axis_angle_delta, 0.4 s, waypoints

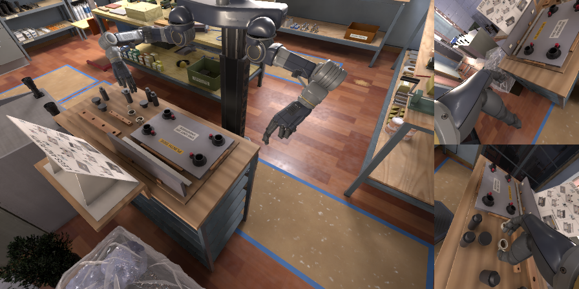R 382 -367 996, 2 3 -100, 50 87 3, 45, tips 15 17 124, 24 77 126, 6 76 125, -10 40 66, -21 39 60. L 449 439 1069, 0 0 -100, -79 62 0, 96, tips 15 12 123, 23 -106 124, 6 -106 125, -10 -40 66, -22 -39 60. Base. Camera 1001 509 1605, -57 -34 -75, -48 88 -4

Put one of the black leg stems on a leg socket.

right position: -0.6 -8.0 -1.7; rotation: -0.11 0.07 0.99 12.4; gripper: 4.4; thumb: 0.0 0.0 0.0; index: 0.0 0.0 0.0; middle: 0.0 0.0 0.0; ring: 0.0 0.0 0.0; little: 0.0 0.0 0.0
left position: 0.0 0.0 0.0; thumb: 0.0 0.0 0.0; index: 0.0 0.0 0.0; ring: 0.0 0.0 0.0; little: 0.1 0.1 0.0
base: 0.0 0.0 0.0
